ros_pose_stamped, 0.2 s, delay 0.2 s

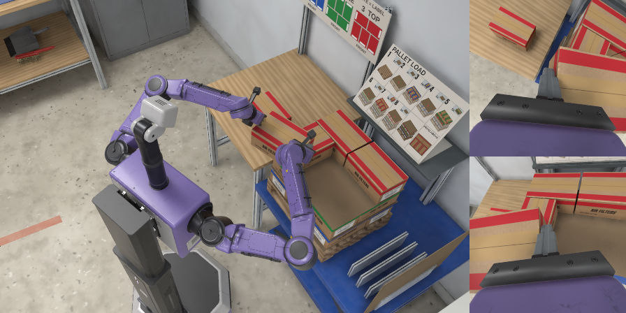R 564 -273 388, 79 6 -62, 5 -100 -4, 0. L 563 -43 386, 61 -6 -79, -4 -100 5, 0. Base. Camera -379 -744 1705, 44 40 -80, 66 -75 -2
right_pose: {position: {x: 0.5636, y: -0.2726, z: 0.3878}, orientation: {x: -0.899, y: -0.012, z: -0.437, w: 0.029}}
right_gripper: {position: 0.0000}
left_pose: {position: {x: 0.5631, y: -0.0434, z: 0.3864}, orientation: {x: 0.945, y: -0.010, z: 0.325, w: 0.029}}
left_gripper: {position: 0.0000}
base: {forward: 0.0000, left: 0.0000, turn_left: 0.000}

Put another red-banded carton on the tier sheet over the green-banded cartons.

right_pose: {position: {x: 0.5624, y: -0.2671, z: 0.3893}, orientation: {x: -0.898, y: -0.014, z: -0.438, w: 0.031}}
left_pose: {position: {x: 0.5608, y: -0.0481, z: 0.3879}, orientation: {x: 0.945, y: -0.012, z: 0.326, w: 0.031}}
left_gripper: {position: 0.0005}
base: {forward: 0.0000, left: 0.0000, turn_left: -0.014}
